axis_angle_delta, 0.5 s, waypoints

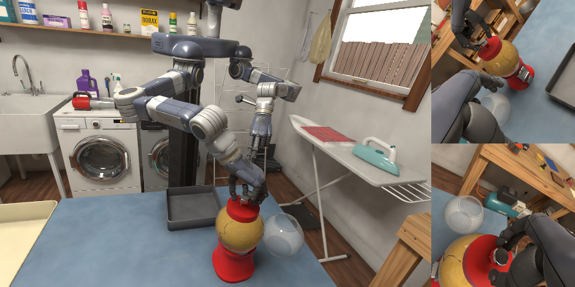R 530 -445 1088, 0 0 -100, 86 51 0, 36, tips 15 21 124, 24 72 126, 6 72 125, -10 40 64, -21 40 57. L 429 -207 1105, 0 0 -100, -38 93 0, 96, tips 15 12 123, 23 -106 124, 6 -106 125, -10 -40 67, -21 -39 59. Base. Camera 713 -892 1468, -50 75 -43, 81 58 9

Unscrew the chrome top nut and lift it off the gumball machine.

right position: 0.1 0.1 0.0; rotation: 0.01 0.00 -1.00 46.5; gripper: 3.5; thumb: 0.0 0.0 0.0; index: 0.0 0.1 0.0; middle: 0.0 0.0 0.0; ring: 0.0 0.0 0.2; little: 0.0 0.0 0.2
left position: 0.2 0.1 0.0; rotation: -0.41 -0.52 0.75 0.1; thumb: 0.0 0.0 0.0; index: -0.1 0.0 0.0; middle: 0.0 0.0 0.0; ring: 0.0 0.0 0.0; little: 0.0 0.0 0.0
base: 0.0 0.0 0.0
